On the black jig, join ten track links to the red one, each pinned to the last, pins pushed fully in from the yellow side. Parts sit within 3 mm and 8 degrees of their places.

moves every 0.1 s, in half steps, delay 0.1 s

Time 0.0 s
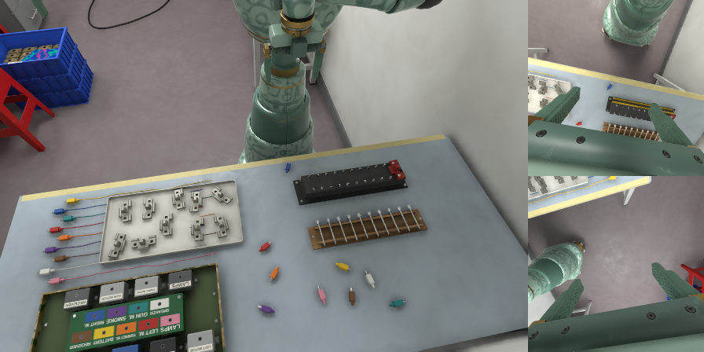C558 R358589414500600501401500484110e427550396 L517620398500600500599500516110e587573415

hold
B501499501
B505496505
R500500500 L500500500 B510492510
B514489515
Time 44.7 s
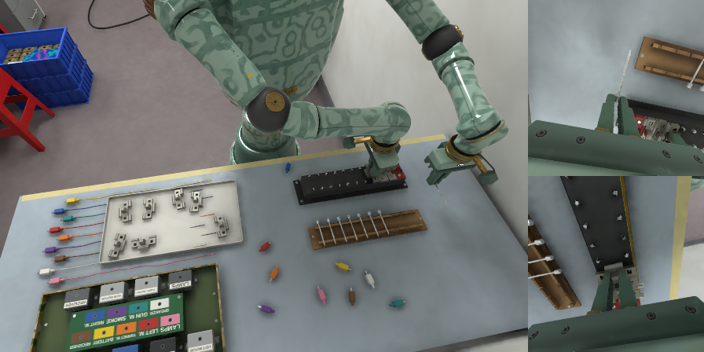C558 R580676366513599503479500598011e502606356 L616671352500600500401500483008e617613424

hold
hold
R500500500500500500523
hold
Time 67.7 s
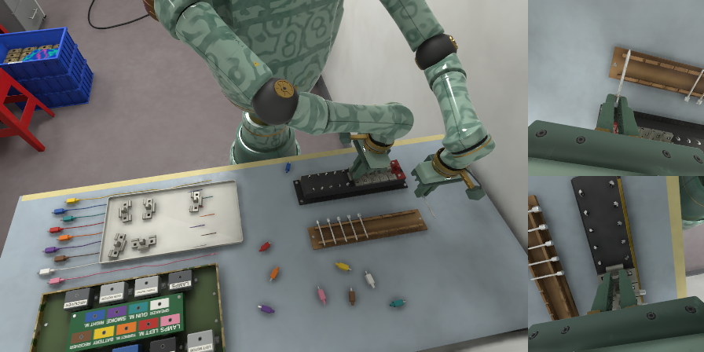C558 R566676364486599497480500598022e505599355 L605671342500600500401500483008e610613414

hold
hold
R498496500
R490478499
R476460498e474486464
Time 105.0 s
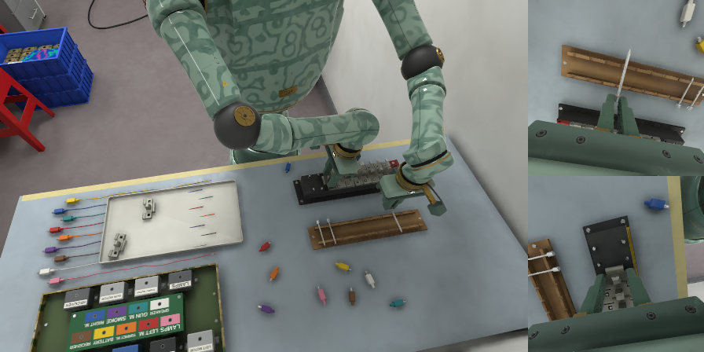C558 R546677361486599497480500598034e487601341 L581671333500600500401500483008e599614403

R450460493
R416470489 L497498503
R392484485500500502500 L484498521
R383496482499500504500 L469500540
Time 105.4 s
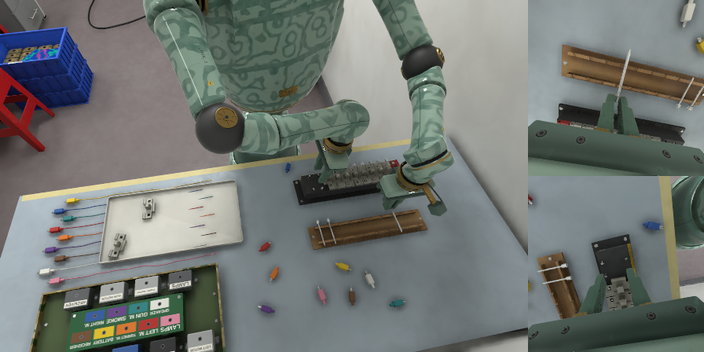C558 R533669358487599497480500598034e472596332 L580671334500600500401500483008e599615405

R378500483499500506500e394494477 L453502564
R378500483500500506500 L437500583
R376502485500502506500 L428500595
R378502483499502506500 L425502599502500499500e508528543
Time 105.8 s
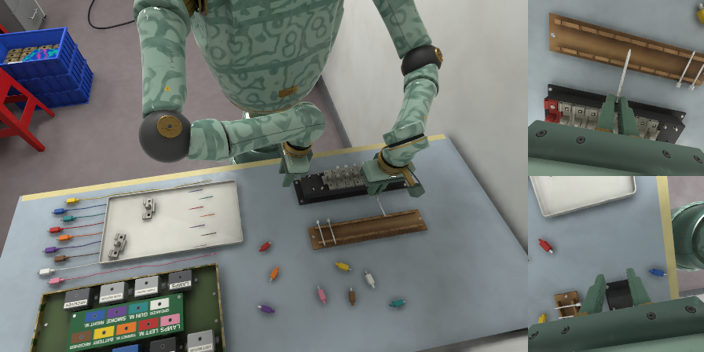C558 R507669354484599497480500598034e449593329 L569671349500600499401500483008e604620415

R378502483499500506500 L423504600
R376502483500500506500 L425502599
R378500483500500506500 L427504599
R378500483500500506500 L434510599502498500500e490524531
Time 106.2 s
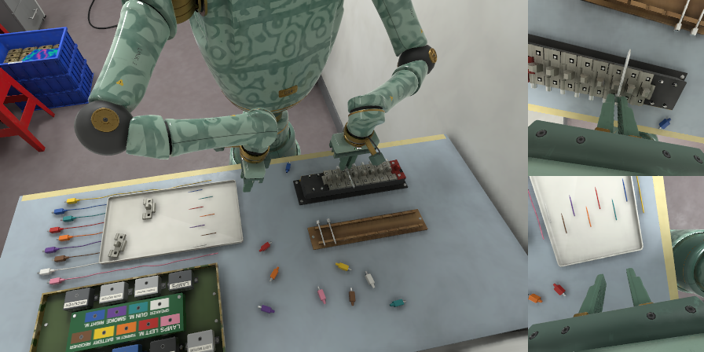C558 R480669350481598496481500598034e424588332 L553672370501600499402500483008e604625422

R378502483499500506500 L453524585
R378500483499500506500 L475536564
R378500483500502506500 L491538535
R380500484500502506500 L498532510
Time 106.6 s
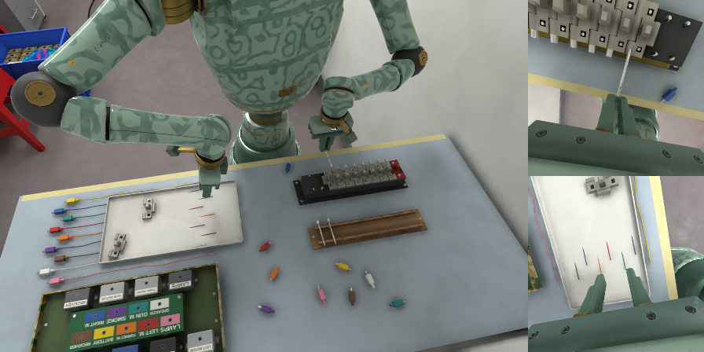C558 R454669346478597496481500598034e400581345 L544677387500600500402500482008e602630430

R378500483499500506500 L500518500
R380502486499500506500
R389514488
R406528488499500504500
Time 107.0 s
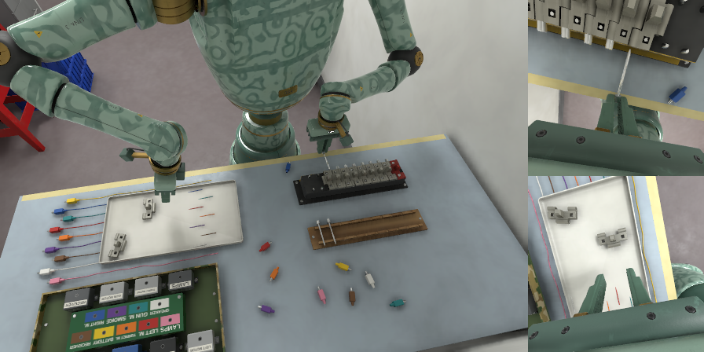C558 R428670342475597495481500598034e384575363 L544681387500600500402500482008e602631431

R440538491499500504500 L500500500
R474538496
R494524499
hold
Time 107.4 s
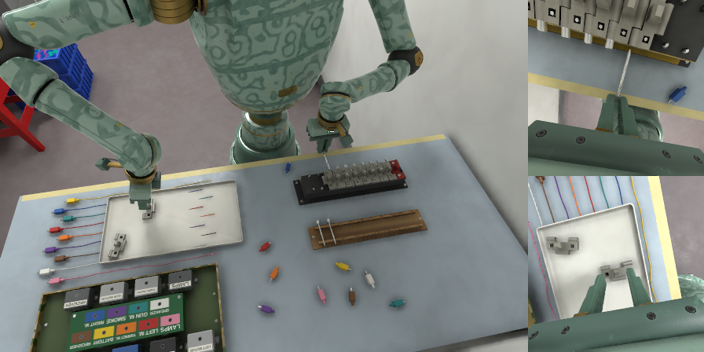C558 R418677341473596495481500598034e384575364 L544681387500600500402500482008e602631431

hold
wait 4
R502498500
hold
hold
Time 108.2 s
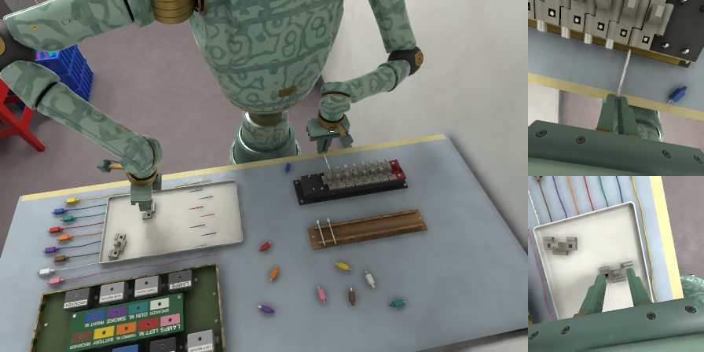C558 R418678341473596495482500598034e384575364 L544681387500600500402500482008e602631431

R500500500
hold
R500510500
R498526501 L500500500500502500500
R498534501 L500500498
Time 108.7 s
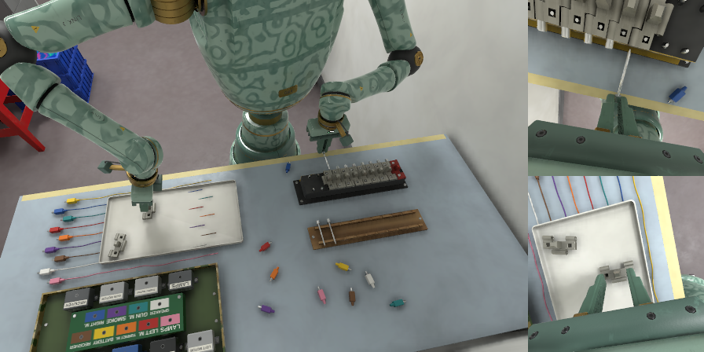C558 R418681341473596495482500598034e385576362 L544681387500600500402500482008e602631431

R500532500 L501500496
R500522500 L501500494
L500500492
L500498494
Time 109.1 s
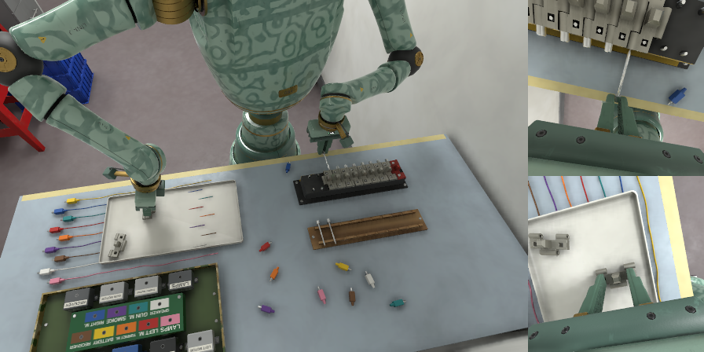C558 R418686341473596495482500598034e387578359 L544681386500600500401500483008e601631430

hold
hold
L502500500
hold
R500500500500502500466 L502500492
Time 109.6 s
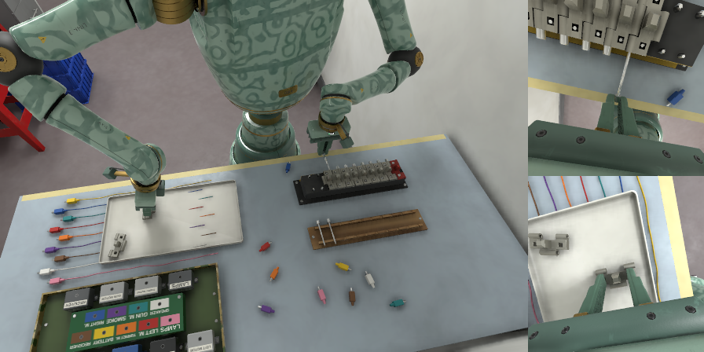C558 R418686341473596495482500598034e387578359 L544681385500600500401500483008e601631430

L504500476
R500500500500500500500 L505498464
L507498458
L507498458
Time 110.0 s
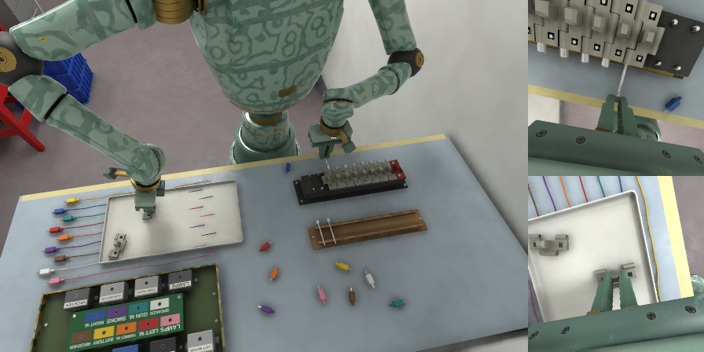C558 R418686341473596495482500598011e387578359 L545681380500600501402500483008e600630426

L508498459
L506498467e489500487
L504498478
L501498488
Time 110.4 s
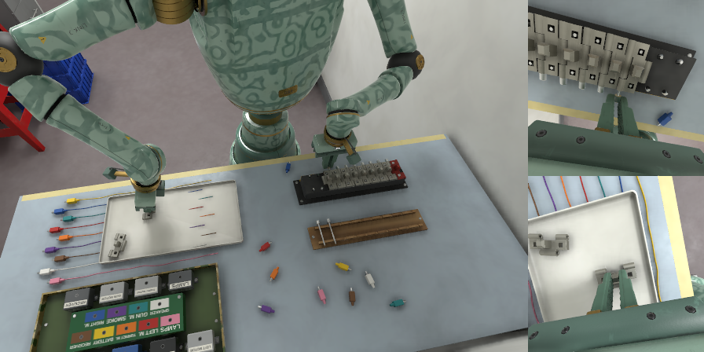C558 R418686341473596495482500598011e387578359 L547681371500600501401500483008e598629422

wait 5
R500500502
hold
hold
R500476502 L500500500500500500510
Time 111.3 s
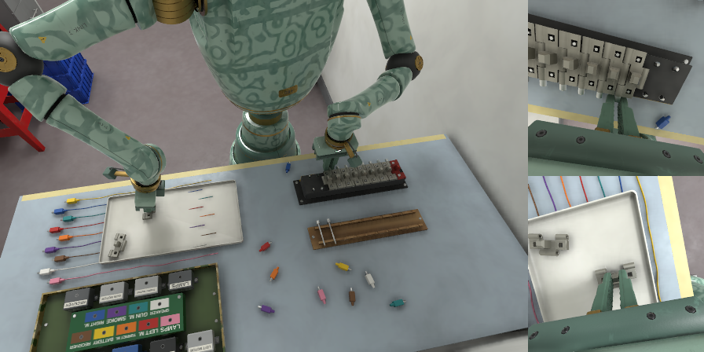C558 R418686341473596495482500598011e387578359 L547681370500600500402500483008e598629422

R501450502500502500500 L500500500500500500509
R516422504500514500500
R535410509500532500500
R565436512500560500500
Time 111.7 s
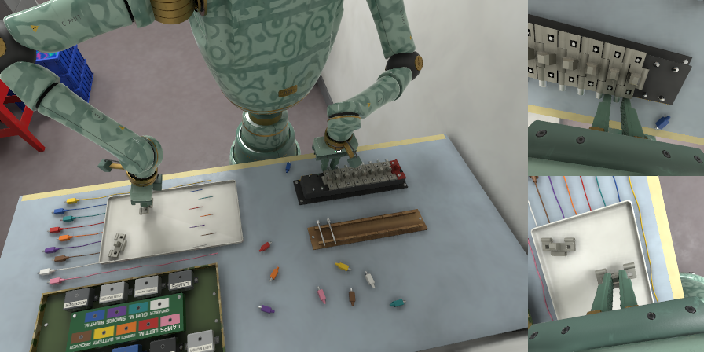C558 R420673341473596497490500599011e383574366 L547681370500600500402500483017e598629422

R591472517500586500500 L500496500
R603492518498598500500 L500478502
R603498518498600500500 L499458498
R605500518499600498500 L496452466
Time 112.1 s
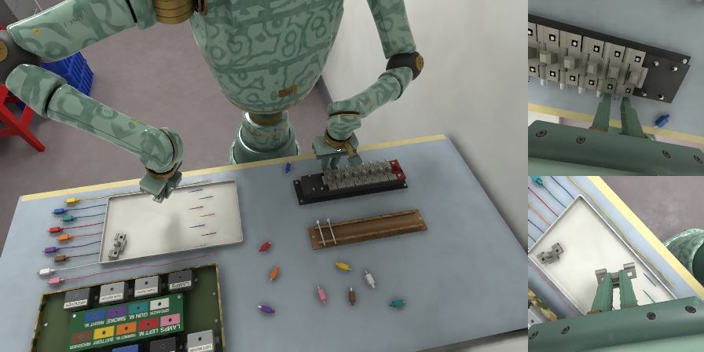C558 R439667345476596514552500586011e392578352 L547677370500600500402500483017e599627420

R603500518499598498500e544522458 L492460426
R601500516499600498500e539522467 L490476394500500500500
R604500514499600498500e536526474 L488492379
R606500515499600498500 L488512379
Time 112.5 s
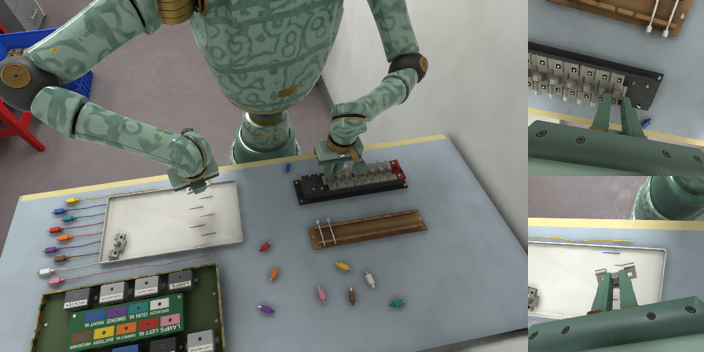C558 R461667349492596526596501527011e401584345 L545671352500600501401501483017e590621405

R604500512499600498500 L489530388
R605502510499600498500 L493554424
R605502510499602498500 L497572462
R605500510497600497500 L501564488
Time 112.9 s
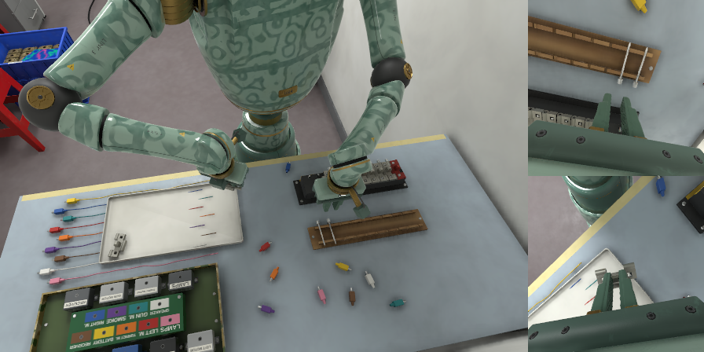C558 R484667352512596525588501453011e409593341 L543680332500600502402501483017e575618396

R603498510497598497500 L500542498
R605500508497592497500e565554488 L500522502
R603500508499578498500e580552487
R584498509499552498500e572542492 L502502500
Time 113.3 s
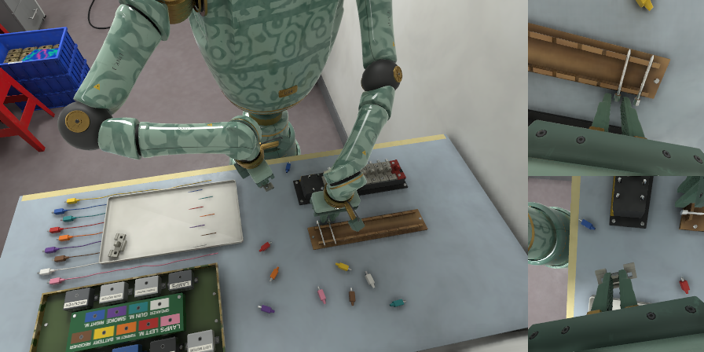C558 R506667354525596510537501407011e424604339 L543687332501600500401501483017e573619396

R560498507499524498500e555526493
R530500504
R510498502500502500500
hold
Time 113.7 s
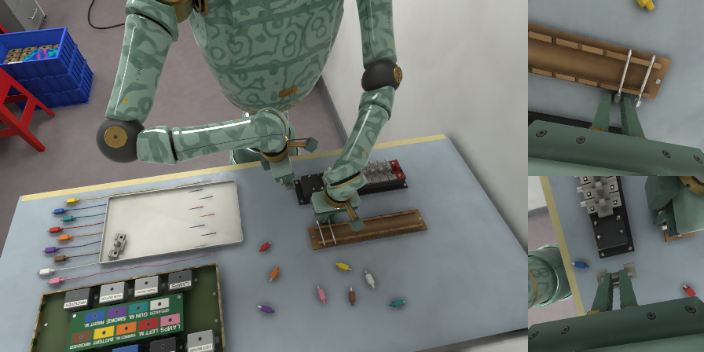C558 R517667355527596506520500402011e431608338 L543688331501600500401501483017e573619396

hold
L500500502500500500483
hold
hold
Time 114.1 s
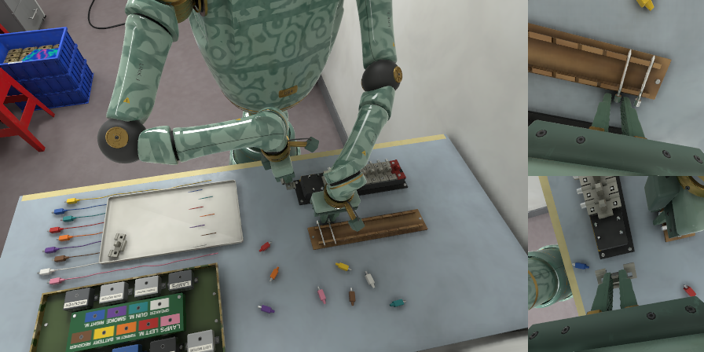C558 R517667355527596506519500402011e431608338 L543688331501600500401501483008e573619396

hold
L500496500
L500482500
R502500500 L500466500
R518500503 L506446493
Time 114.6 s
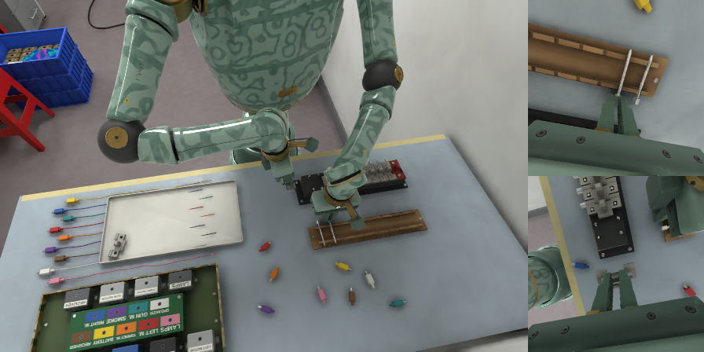C558 R517667355527596506519500402011e431608338 L543684331501600500401500483008e575619396

R537500507 L512432486
R562500510 L515438481
R579500512 L515458481
R583506515 L509480488
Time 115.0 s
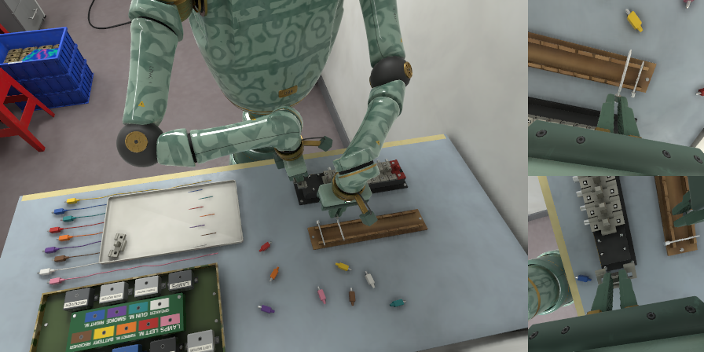C558 R530667357527596506520500402011e445611337 L546672328500600500401500483008e577614393

R573512514 L503494495
R547520510
R521524505
R506516501
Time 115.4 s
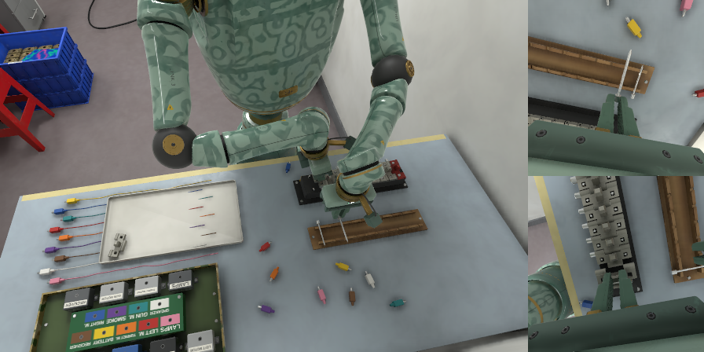C558 R541672359527596506519500402011e456615339 L547671327501600500401501483008e577613393

R502504500 L500498502
hold
hold
hold
R502502500
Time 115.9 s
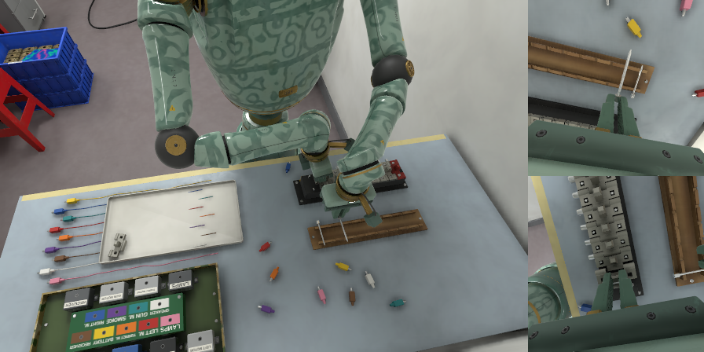C558 R541672359527596506519500402011e456615339 L547671327501600500401501483008e577613393

R504506501
R501510502
R500514502
R500514502
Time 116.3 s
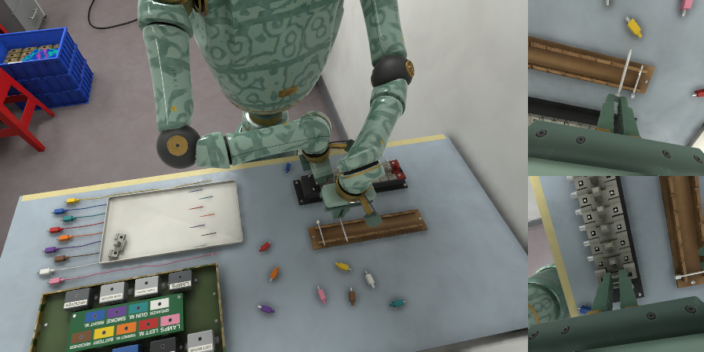C558 R542674359527596506519500402011e456616340 L547671327501600500401501483008e577613393

R498510500e500498500
R500506500
hold
hold
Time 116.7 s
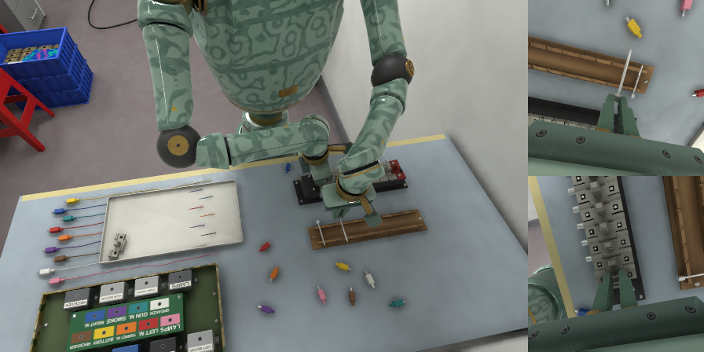C558 R542676359527596506519501402011e456616340 L546671327501600500401501483008e577613393

hold
R500498500
hold
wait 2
R500500502500500500523
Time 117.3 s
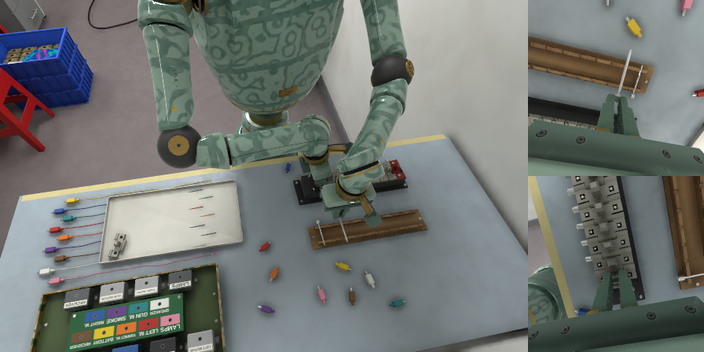C558 R542676359527596506519500402011e457616340 L547671327501600500401501483008e577613393

hold
hold
hold
R498492500
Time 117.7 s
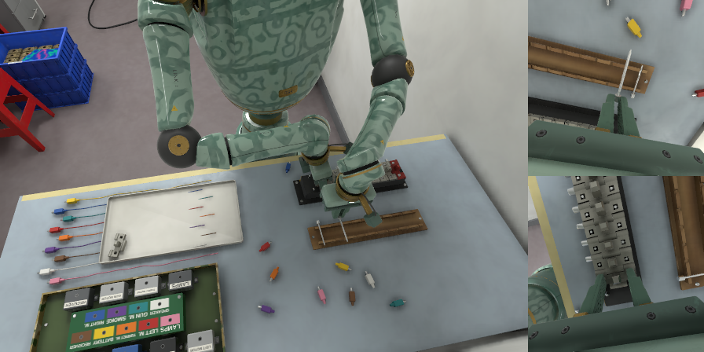C558 R542676359527596506519500402034e457616340 L547671327501600500401501483008e577613393

R492472498
R473460491
R437462480
R407474470 L498500508
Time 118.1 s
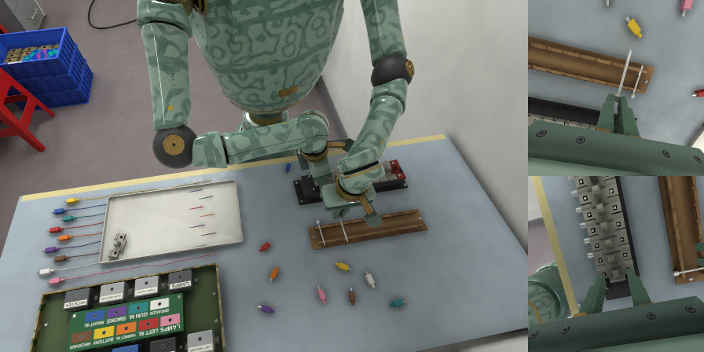C558 R537670358527596506519500402034e449612338 L547671327501600500401501483008e577613393

R389488465500502502500 L495500528
R385498465499504506500e394466504 L492500554
R383502464500506508500e396460511 L490500580
R382502462500508508500e398458519 L487502600
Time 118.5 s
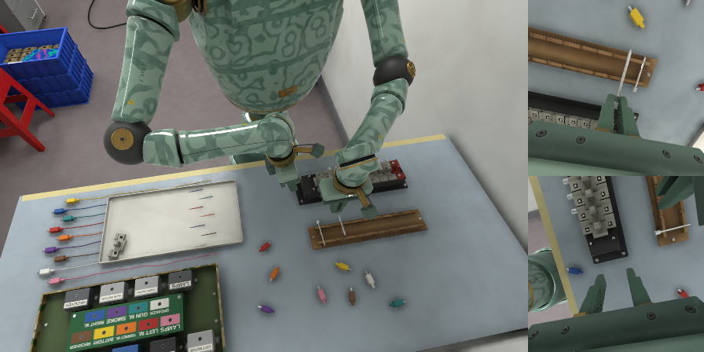C558 R514668350525597504517500401034e426605338 L545671335501600499402501483008e584619399

R380500461500508508500 L484504611
R379500463499508510500 L483502615502500500500
R381500464498508510500 L483502615
R384500462498506508500 L483506615
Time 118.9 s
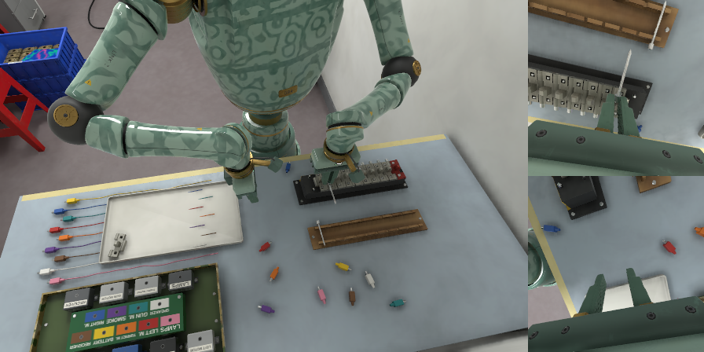C558 R487668341519598502511500401034e405595346 L542671359500600499401500483008e594626412

R384502462500506508500 L483510613e527522554
R382500462500508508500 L484516603e517524556
R381500464500508508500 L489530576
R379500463499508510500 L492538547
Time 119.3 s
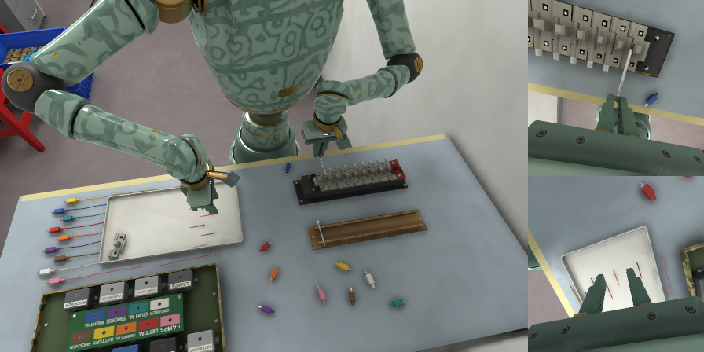C558 R462669332514599501506500400034e391583355 L538674382500600499401500483008e598630424

R381500464499508510500 L497536520
R382500462500508508500 L499526504
R384498462500506508500 L500512500
R383498464500506508500
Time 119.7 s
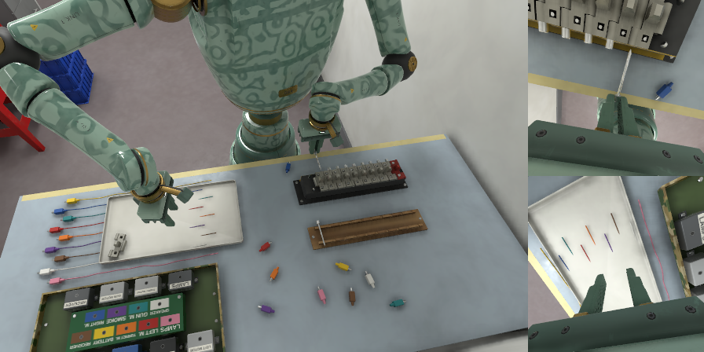C558 R436669324507600500500500400034e384574363 L538681386500600500402500483008e597633428

R383498464500508508500
R387506465500508508500
R400526470
R423542476499502504500
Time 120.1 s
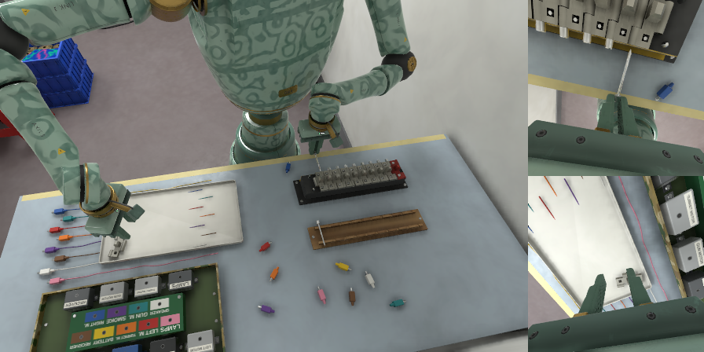C558 R411670316502600500495500400034e383571366 L538681386500600500402500483008e597633428

R458548487499502504500
R486540497
R500520500
hold
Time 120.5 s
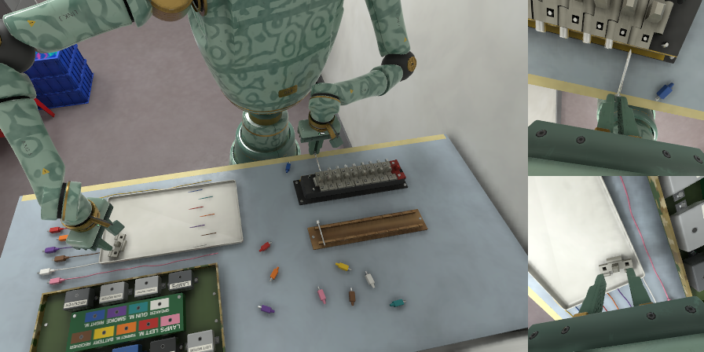C558 R403679313501600500494500400034e384575363 L538681386500600500402500483008e597633428

hold
hold
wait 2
R502498500
hold
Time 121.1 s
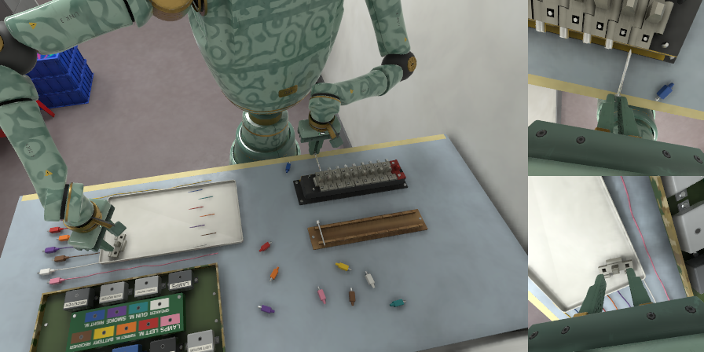C558 R403680313500600500494500400034e384576363 L538681386500600500402500483008e597633428

hold
R502516500
R502532500500502500500 L500498498500498500500
R500534502 L501498496
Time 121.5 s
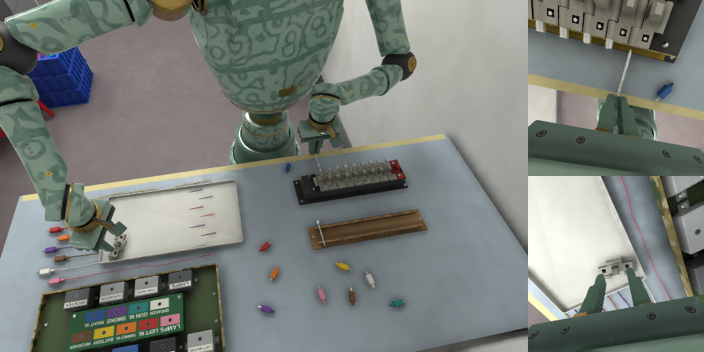C558 R404682313500600500494500400034e385578362 L538681386500600500402500483008e597633428

R500526500 L501498494
R500514502 L501500494
L502500492
hold
